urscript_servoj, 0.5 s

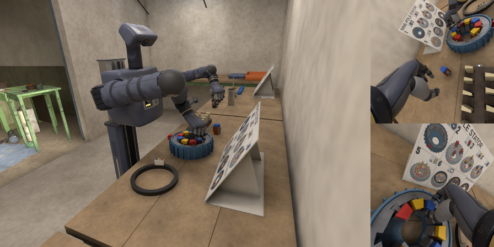R joints 104 3 -111 125 63 -95 139, 386 20 79, 4 -1 -100, 96 -26 4, 12, tips 15 28 124, 15 65 126, 7 45 63, -10 43 56, -22 41 51. L joints 116 106 -103 131 105 -68 -21, 352 347 169, 1 0 -100, -69 72 -1, 18, tips 15 -24 124, 15 -70 126, 6 -43 74, -10 -40 66, -22 -39 60. Torso joints 624. Base. Camera 741 -792 505, -44 82 -36, 89 46 -4
servoj([1.8104, 0.0515, -1.9330, 2.1739, 1.0988, -1.6548, 2.4265]) # right
rq_move(224) # right
set_thumb([0.015, 0.028, 0.124]) # right
set_index([0.015, 0.065, 0.126]) # right
set_middle([0.007, 0.045, 0.063]) # right
set_ring([-0.010, 0.043, 0.056]) # right
set_little([-0.022, 0.041, 0.051]) # right
servoj([2.0243, 1.8420, -1.7977, 2.2803, 1.8396, -1.1924, -0.3674]) # left
rq_move(207) # left
set_thumb([0.015, -0.024, 0.124]) # left
set_index([0.015, -0.070, 0.126]) # left
set_middle([0.006, -0.043, 0.074]) # left
set_ring([-0.010, -0.040, 0.066]) # left
set_little([-0.022, -0.039, 0.060]) # left
set_torso([0.624])
set_base([0.000, 0.000, 0.0000])

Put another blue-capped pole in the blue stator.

servoj([1.8513, 0.0718, -1.8712, 2.1863, 1.1589, -1.6775, 2.3927]) # right
rq_move(205) # right
set_thumb([0.015, 0.024, 0.125]) # right
set_index([0.015, 0.069, 0.126]) # right
set_middle([0.007, 0.044, 0.064]) # right
set_ring([-0.011, 0.043, 0.056]) # right
set_little([-0.021, 0.040, 0.052]) # right
rq_move(208) # left
set_thumb([0.015, -0.023, 0.124]) # left
set_little([-0.021, -0.039, 0.059]) # left
set_base([0.000, 0.000, 0.0002])
